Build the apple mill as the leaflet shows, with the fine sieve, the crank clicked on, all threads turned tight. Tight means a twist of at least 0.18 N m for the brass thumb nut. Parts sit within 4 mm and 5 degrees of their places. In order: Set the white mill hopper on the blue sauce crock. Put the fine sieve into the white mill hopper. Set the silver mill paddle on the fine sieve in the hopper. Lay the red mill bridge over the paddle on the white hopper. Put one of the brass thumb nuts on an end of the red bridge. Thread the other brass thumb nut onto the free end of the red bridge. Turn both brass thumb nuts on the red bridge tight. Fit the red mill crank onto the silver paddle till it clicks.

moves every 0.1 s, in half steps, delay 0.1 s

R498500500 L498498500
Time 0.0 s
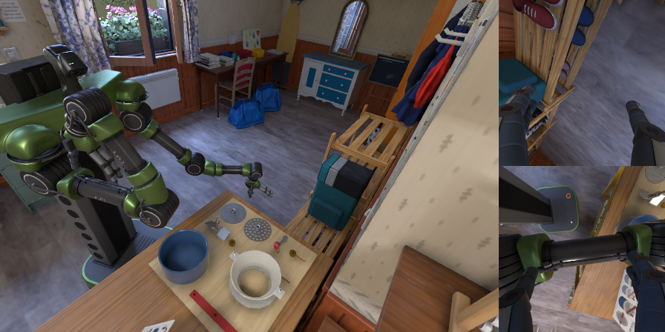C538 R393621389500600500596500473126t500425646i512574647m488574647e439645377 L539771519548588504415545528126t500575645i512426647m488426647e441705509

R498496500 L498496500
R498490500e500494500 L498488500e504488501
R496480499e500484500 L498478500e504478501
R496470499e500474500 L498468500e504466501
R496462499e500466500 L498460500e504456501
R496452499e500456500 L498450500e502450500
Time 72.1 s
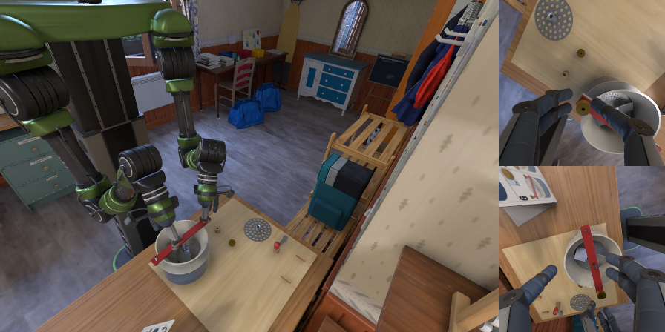C538 R454646353497600504433495574064t500458646i512539646m488539646e393655387 L484662386502600506491506401028t500523645i512478646m488478646e451655461

R593504574500472502500t500512500i500488500m500488500 L654550512498440500500
R615504590502466502500t500505500i500497500m500498500 L660556513498440500500i500499500m500499500
R627508601502464502500t500507498i500495499m500495499 L658560512498442500500
R629522601502466500500t500503500i500498500m500498500 L646554510498450498500
R623542600502470500500t500506498i500495499m500495499 L628548509498456498500
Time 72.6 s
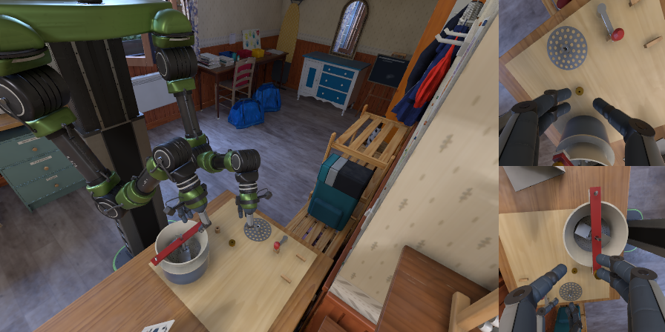C538 R475648369494600503419493558040t500471645i512528646m488528646e405650391 L517673388497600506533506406032t500525645i512476647m488476646e461653459

R609576587502476498500t500515496i500489498m500489498 L598536506498468498500
R589606574500480498500t500501500i500499500m500499500 L568526505498476498500
R566636554500486498500t500509498i500493499m500493499 L536514502
R544652538500490498500t500494503i500503502m500503502 L516504501
R527652523i500502501m500502501
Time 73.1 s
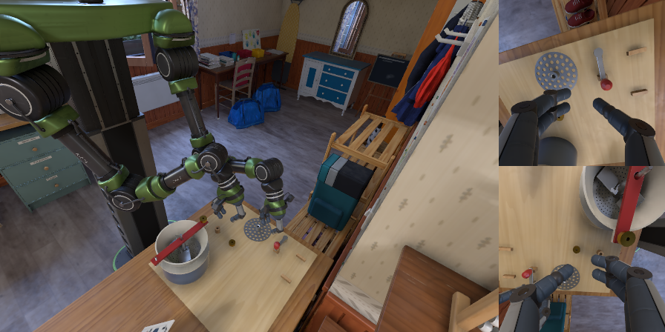C538 R497667385493600502411493544024t500480643i512521645m488521645e407650396 L535680389497600504551505414032t500525645i512476647m488476646e467651457

R514640513t500494502
R505610505500498498500
R500580502
R498544500
hold
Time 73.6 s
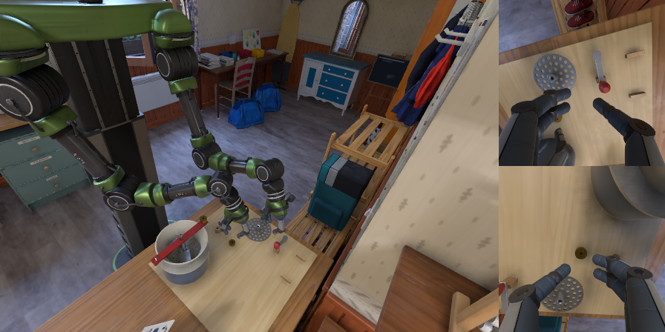C538 R500692388493600502410493542032t500475645i512524647m488524646e403652397 L535680389497600504551505414032t500525645i512476647m488476646e467651457

hold
hold
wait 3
L496498499
hold
hold
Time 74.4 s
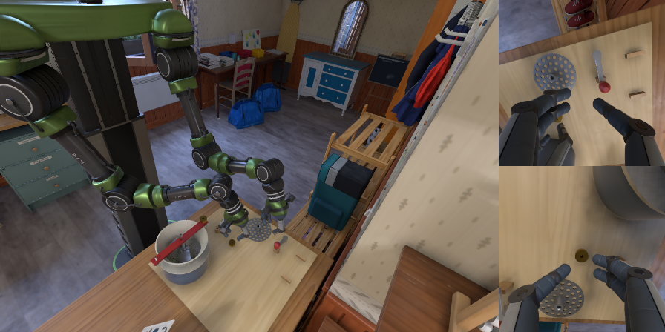C538 R500693387493600502410493542032t500475645i512524647m488524646e402652397 L535680389497600504551505414032t500525645i512476647m488476646e467651457

hold
R496516501
R496534501502500498500
R496548501
R498550500
R498546500
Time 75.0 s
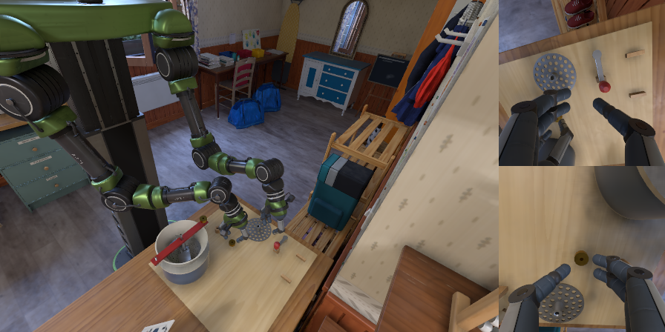C538 R499699388494600503410493542032t500475645i512524647m488524646e401653397 L535680389497600504551505414032t500525645i512476647m488476646e467651457

R498538500
R498524502
hold
hold
hold
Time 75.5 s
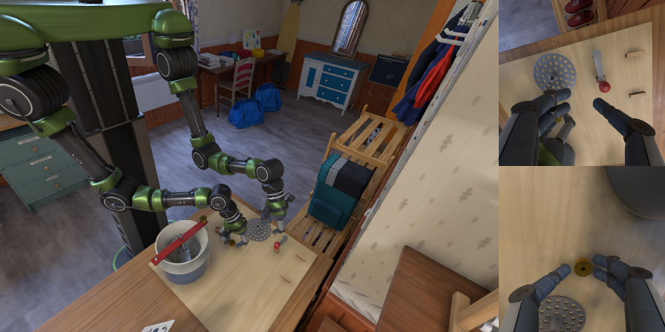C538 R499706388494600503410493542032t500475645i512524647m488524646e400653397 L535680389497600504551505414032t500525645i512476647m488476646e467651457

Rt500504500i500496500m500496500
R498498500t500505500i500495500m500495500
Rt500505500
Rt500505500i500495500m500495500
Rt500504499i500497499m500497499
Rt500511496i500491497m500491497
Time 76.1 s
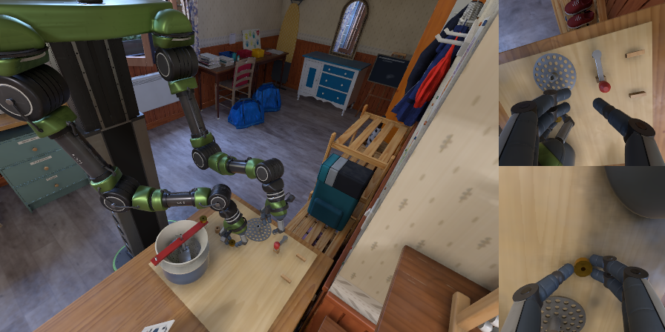C538 R499706388494600504410493542021t500480645i512519647m488518646e400653397 L535680389497600504551505414032t500525645i512476647m488476646e467651457

Rt500520491i500484494m500485494
Rt500523489i500482493m500482493
Ri500482493
hold
Ri500481493
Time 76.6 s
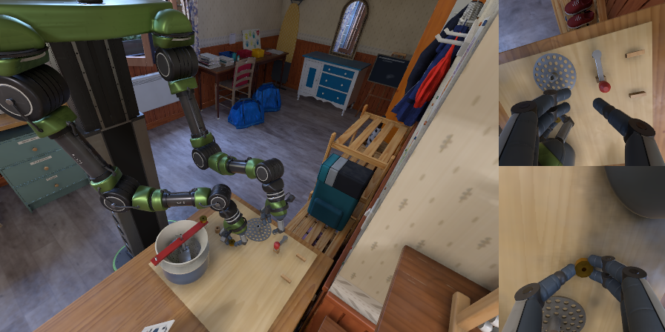C538 R499706388494600504410493542015t500484644i512517646m488516646e400653397 L535680389497600504551505414032t500525645i512476647m488476646e467651457

Rm500482493
hold
hold
R498496500 L498496500
R498488500t500519491m500483493e502488500 L498488500e502488498
R498474500e502474500 L498474500e502474498
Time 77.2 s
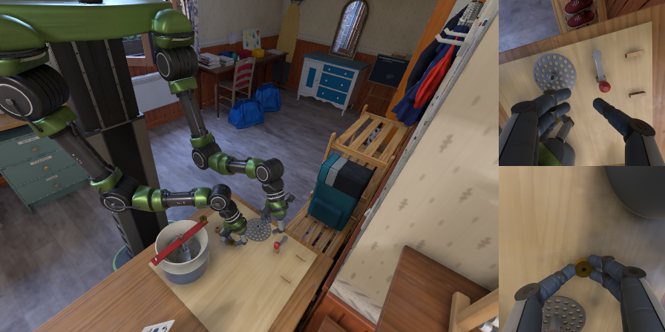C538 R499705388494600503410493542015t500484644i512517646m488516646e400653397 L535679389497600504551505414032t500525645i512476647m488476646e467650457

R498460502e502458500 L498460500e500460500
R498448502e502450500 L498446502e502450498
R498436502e502446500 L496436501e503446496
R498434500e504446499 L498434502e505444497
R498438500e504446499 L498440500e503446496
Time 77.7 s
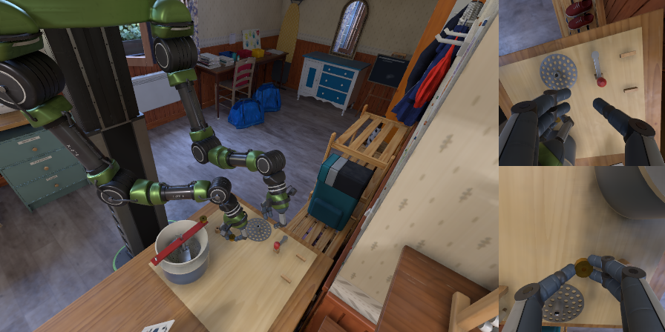C538 R499694388494600503410493542015t500484644i512517646m488516646e400643397 L535668389498600504551505414032t500525645i512476647m488476646e467641457

R498444500e502446498 L498444500e502446498
R498446500e502446498 L498446500e502446498
R498444500e502446500 L498444502e502446498
R498448502e502446500 L496448501e500446500
R496448501e502446500 L496448501e500446500
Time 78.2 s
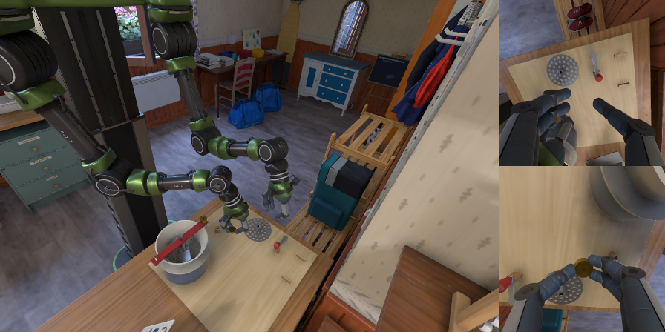C538 R499682388494600504410493542015t500484644i512517646m488516646e400631397 L535656389497600504551505414032t500525645i512476647m488476646e467629457

R496448501e502446500 L498448500e500446498
R498446500e502446498 L498446500e502446498
R498444500e504446499 L498444500e502446498
R498444500e504446499 L498444502e502446498
R498446500t500518492i500482492m500484494e502446498 L498446502e502446498
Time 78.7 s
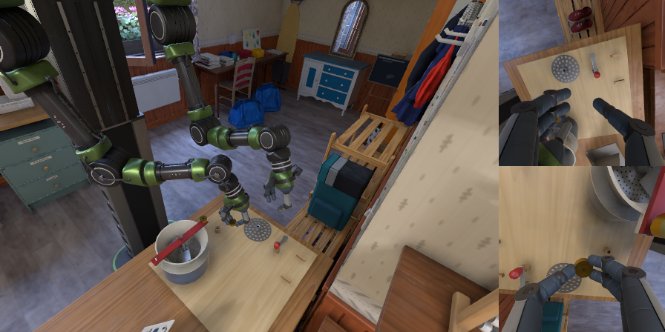C538 R499671388494600504410493542015t500484644i512517646m488516646e400620397 L535645389497600504551505414032t500525645i512476647m488476646e467618457

R498448502e502446498 L498446502e502446498
R498450502e502446498 L496448499e500446498
R498454502e502446500 L496456499e500448500
R498466500e502454498 L496466499e498456502
R496480499
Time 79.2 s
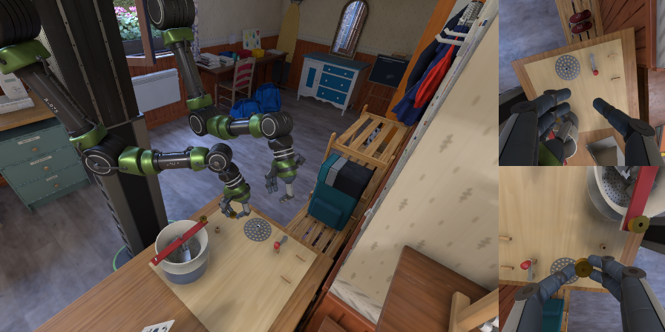C538 R499661388494600503410493542015t500484644i512517646m488516646e400609397 L535635389497600504551505414032t500525645i512476647m488476646e467607457

hold
hold
hold
hold
B493501498
B480502494
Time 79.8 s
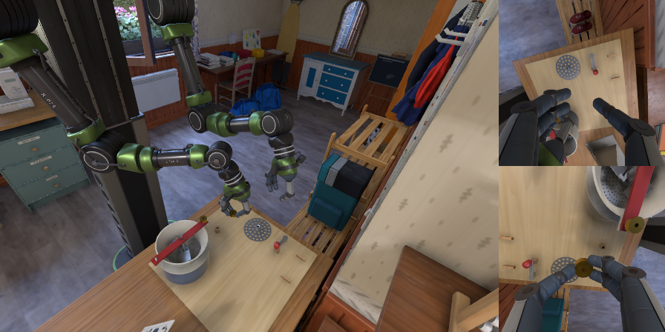C538 R499661388494600504410493542015t500484644i512517646m488516646e399608398 L535635389497600504551505414032t500525645i512476647m488476646e466606458

B465504490
L488490510 B454506486
B445507484
B440507482
B441507483
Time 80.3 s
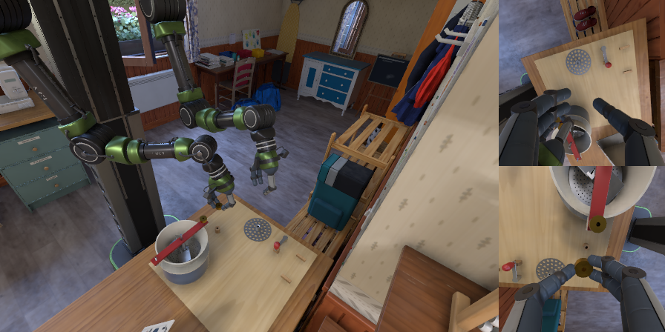C538 R480660400494600504412493546015t500484644i512517646m488516646e379608416 L516634399498600504547505412032t500525645i512476647m488476646e449606473

B447507484
B457505487
B469504490
B483502494
hold
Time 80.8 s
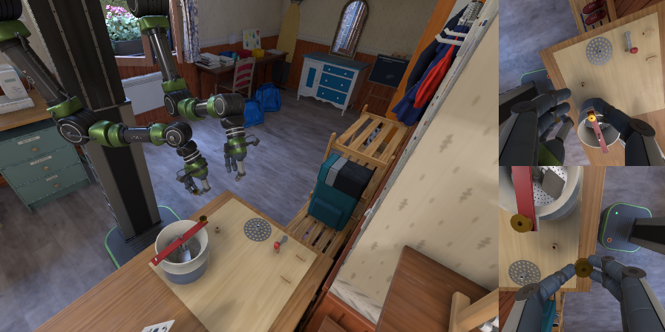C538 R461660413495600504414493551015t500484644i512517646m488516646e364608431 L497634411498600504543504410032t500525645i512476647m488476646e436605485

Ri500481492m500483493
hold
hold
hold
hold
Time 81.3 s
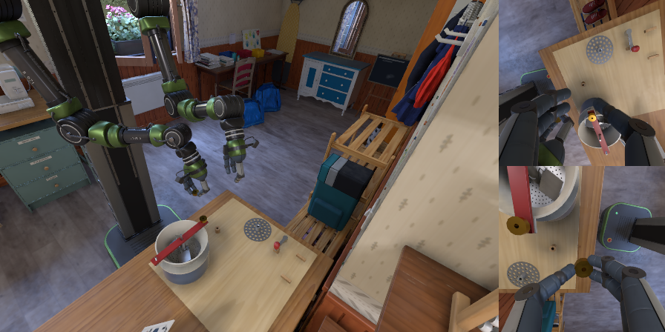C538 R462661412494600504414493551015t500484644i512517646m488516646e364608431 L498635409498600505542505410032t500525645i512476647m488476646e436606485

hold
hold
hold
hold
hold
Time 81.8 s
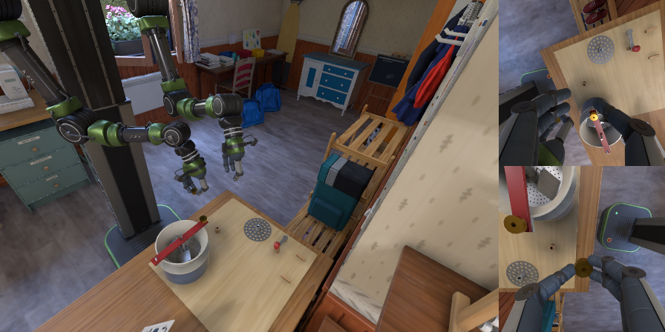C538 R462661412494600504414493551015t500484644i512517646m488516646e364608431 L497634410498600504542505410032t500525645i512476647m488476646e436606485

hold
R490496484500504500500
R484496463500506500500
R476496427500512500500
R467496397500518500500
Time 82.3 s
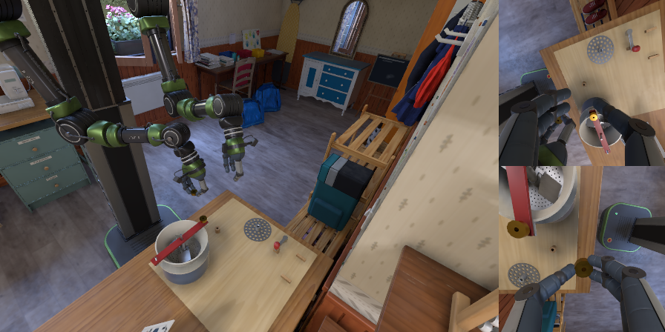C538 R460660409494600504415493553015t500484644i512517646m488516646e363608430 L497634410498600504542505410032t500525645i512476647m488476646e436606485

R459494371500524500500
R455494359500526500500
R452492354498526500500
R452492354498526500500
R452494354498526500500 L498498502
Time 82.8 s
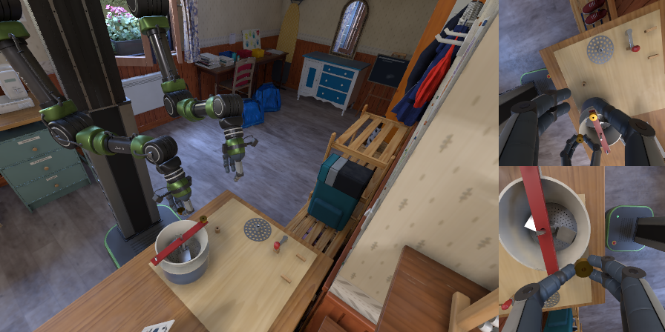C538 R452659381495600506426493567015t500484644i512517646m488516646e362608422 L497634410498600504542505410032t500525645i512476647m488476646e436606485

R453498356498524500500
R457504369498522500500
R462512390500518500500
R473518422500512500500
R482520450498508500500
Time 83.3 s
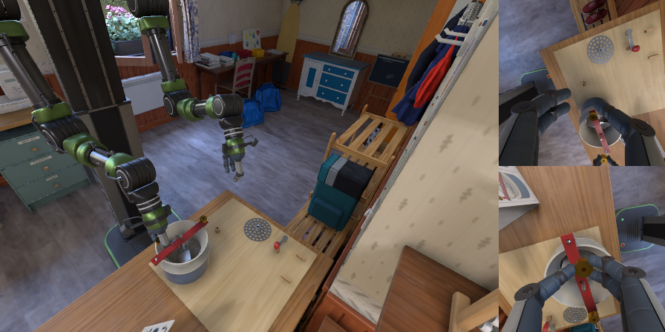C538 R443661353496600507438493578015t500484644i512517646m488516646e363605413 L497634410498600504542505410032t500525645i512476647m488476646e436606485

R492514476
R495506491
hold
hold
Rt500518493i500480491
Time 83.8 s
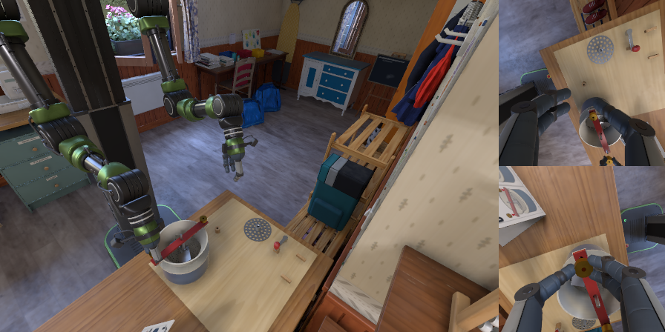C538 R442663348497600506440493579015t500484644i512517646m488516646e364605412 L497634410498600504542505410032t500525645i512476647m488476646e436606485

R500502502497500504500
R500504500497500506500
R500508500
R498510500t500518493i500483492m500485494
R498512500t500517494i500483493m500486495
